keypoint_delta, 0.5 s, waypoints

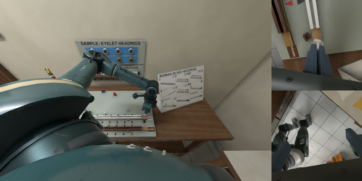R 405 123 -112, 0 100 0, 77 0 -64, 110. L 70 507 342, -6 100 0, 36 2 93, 3. Base. Head 40 43. Camera 614, 0 68 73, 100 0 0

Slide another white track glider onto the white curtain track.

R500500500 L489538501490499495507500501 B500500500 E500500
